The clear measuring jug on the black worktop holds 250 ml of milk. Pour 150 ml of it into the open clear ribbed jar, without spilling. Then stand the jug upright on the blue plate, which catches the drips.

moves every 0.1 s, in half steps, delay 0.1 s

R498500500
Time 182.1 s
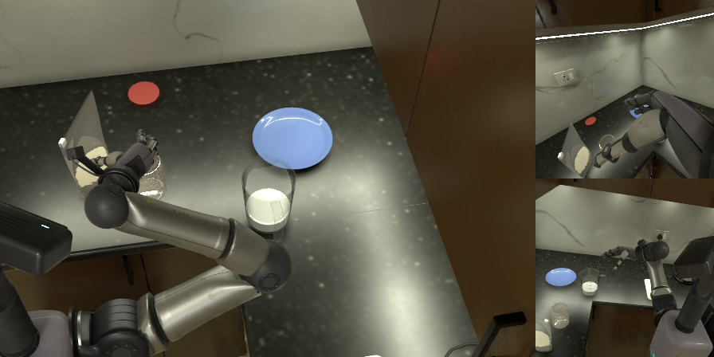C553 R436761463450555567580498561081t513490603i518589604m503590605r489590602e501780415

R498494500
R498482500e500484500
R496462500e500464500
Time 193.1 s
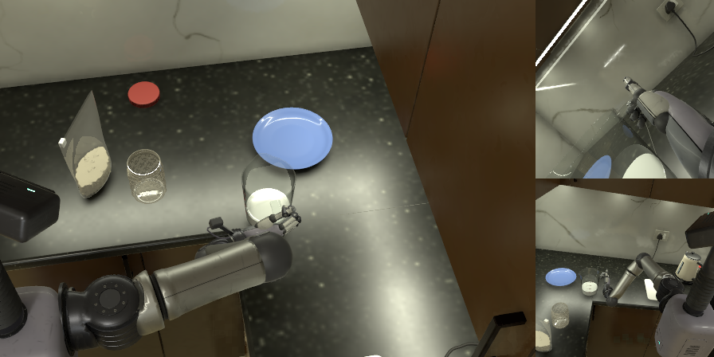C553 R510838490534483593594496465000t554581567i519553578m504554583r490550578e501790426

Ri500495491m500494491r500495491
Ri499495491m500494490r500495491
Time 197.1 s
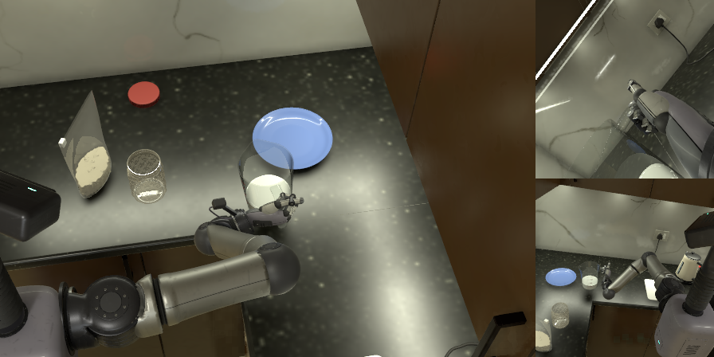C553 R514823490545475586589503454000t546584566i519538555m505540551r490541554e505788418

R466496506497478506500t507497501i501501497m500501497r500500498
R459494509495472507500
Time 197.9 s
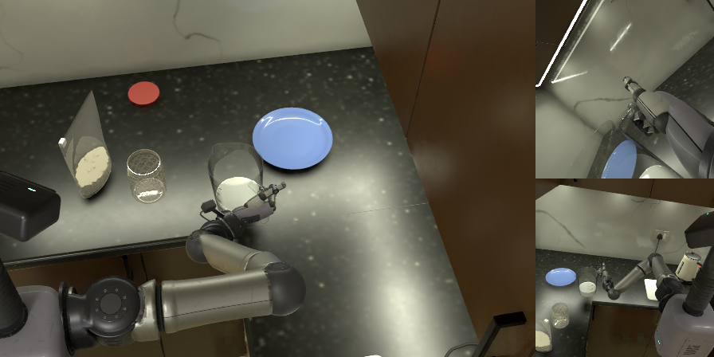C553 R500823495516485598599505485000t554580567i518537553m505539549r490540551e507790409

R429480531485456490500r500500498
R427478531484456486500i501501497
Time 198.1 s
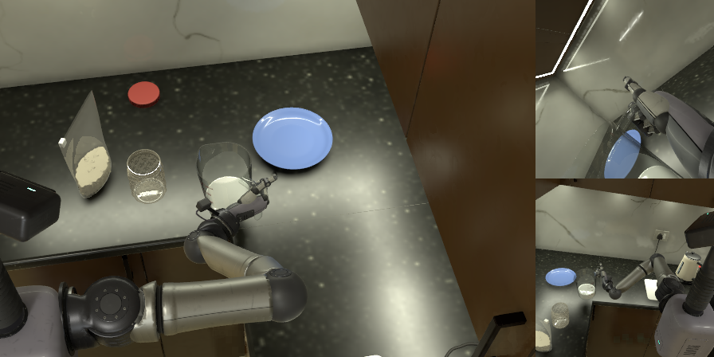C553 R495822497504489599600502496000t554580567i519537552m505539549r490540551e507790406

R425478533484458484500r500500498
R425478533483460480500m500501497
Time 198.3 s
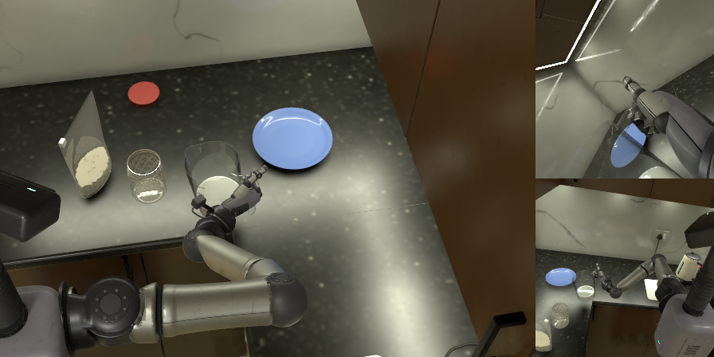C553 R489820500492493599600499508000t555580567i519536552m505539548r490540550e508791404

R426478535483462478500i500501497
R427478533481466472500r499500498
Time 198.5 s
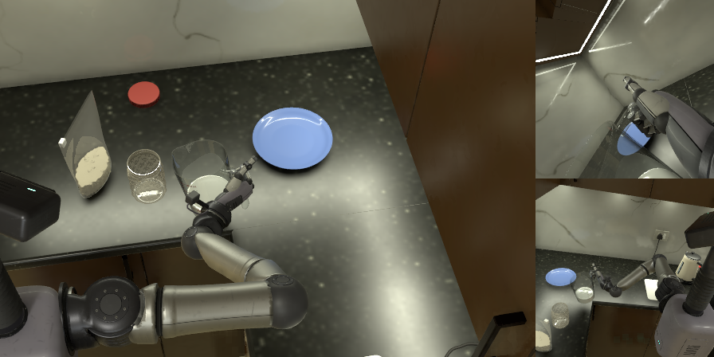C553 R485819502484497599599495516000t555580567i519536552m505539548r490539550e508791404

R431476530480472468500
R435476528480478466500i501502497
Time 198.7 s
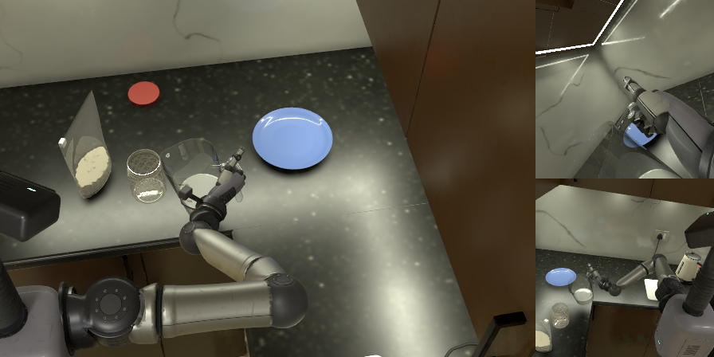C553 R477818505472504596595488529000t555580567i519536551m505539548r490539550e508790404

R441478525480482464500r500501498
R446480523480488464500
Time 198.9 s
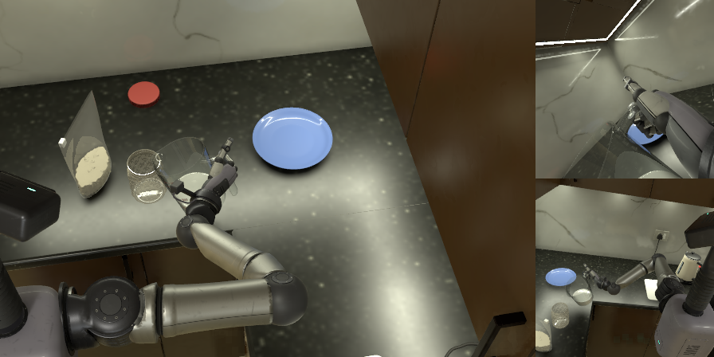C553 R472816508466512593592481535000t555580567i518536551m505538548r489539549e508790405

R456484517482492468500
R463488514484494472500r500501498
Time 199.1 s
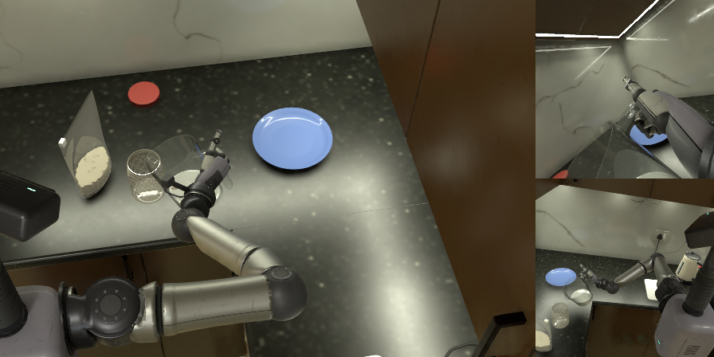C553 R468815510464521591588474540000t555580567i519536551m505538548r489539549e507789407

R473490511487498475500
R479492507490498481500
